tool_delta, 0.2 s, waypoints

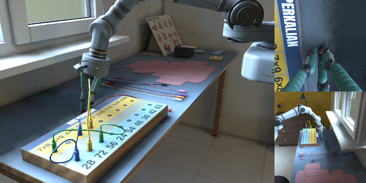R -190 403 912, -24 97 -5, -95 -25 -20, 14. Camera 430, 0 35 94, 100 0 0

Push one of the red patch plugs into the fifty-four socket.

R501506471499502507486
